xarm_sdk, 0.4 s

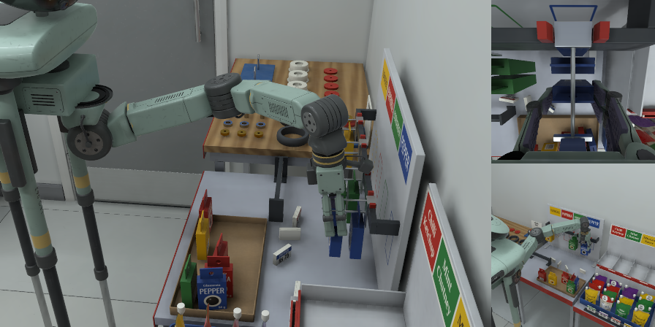R 843 -215 219, 17 0 -99, 1 -100 0, 63. Base. Camera 767 -1146 918, -11 85 -52, 99 12 0
arm.set_servo_cartesian([843.3, -215.2, 219.1, 180.0, -9.7, 0.3])
arm.set_gripper_position(445)
base.move(0.0, 0.0, 0.0)

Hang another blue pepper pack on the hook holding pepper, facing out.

arm.set_servo_cartesian([850.6, -214.7, 217.8, 180.0, -10.0, 0.3])
arm.set_gripper_position(419)
base.move(-0.2, -0.1, 0.0)
